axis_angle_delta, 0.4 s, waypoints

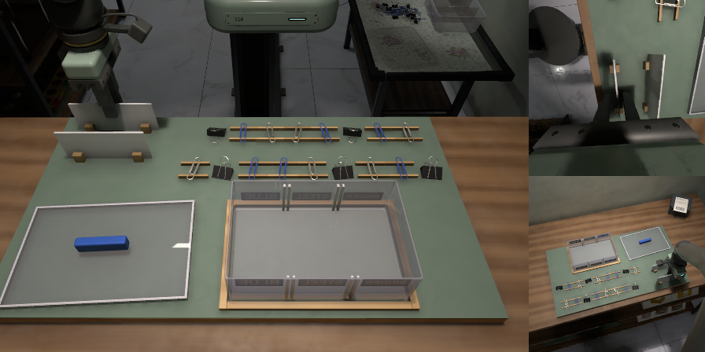R 496 -223 80, 0 0 -100, 100 -1 0, 22. Camera 1021 41 519, -64 0 -77, 0 100 0

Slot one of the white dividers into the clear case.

position: -0.1 -0.4 -2.3; rotation: -0.76 0.12 -0.64 0.2
